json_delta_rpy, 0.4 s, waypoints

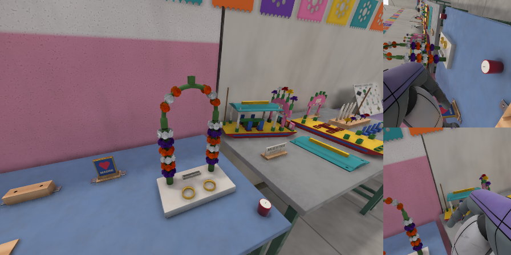R 303 -367 380, 39 68 -62, 92 -34 21, 42, tips 15 8 124, 15 85 125, 7 44 74, -10 40 66. L 340 439 163, 71 13 -70, -22 97 -5, 13, tips 15 -27 124, 15 -67 126, 6 -43 74, -10 -40 66. Base. Head -6 26. Camera 211 -10 450, 90 -9 -43, -10 -99 0

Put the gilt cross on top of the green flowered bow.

{"right": {"position": {"x": 0.1, "y": 0.0, "z": 0.0}, "grip": 0.43, "thumb": {"thumb_x": 0.1, "thumb_y": 0.4, "thumb_z": 0.0}, "index": {"index_x": 0.0, "index_y": 0.2, "index_z": 0.0}, "middle": {"middle_x": 0.0, "middle_y": 0.0, "middle_z": 0.1}, "ring": {"ring_x": 0.0, "ring_y": 0.0, "ring_z": 0.1}}, "left": {"position": {"x": -51.7, "y": 62.0, "z": -45.5}, "rotation": {"roll": 0.2, "pitch": 0.3, "yaw": 0.0}, "thumb": {"thumb_x": -0.1, "thumb_y": 0.6, "thumb_z": 0.0}, "index": {"index_x": -0.3, "index_y": -0.1, "index_z": 0.0}, "middle": {"middle_x": -0.2, "middle_y": -0.3, "middle_z": -0.1}, "ring": {"ring_x": 0.0, "ring_y": -0.1, "ring_z": 0.0}}, "base": {"forward": 0.1, "left": -0.2, "turn_left": 0.0}, "head": {"pan": 0.1, "tilt": 0.1}}
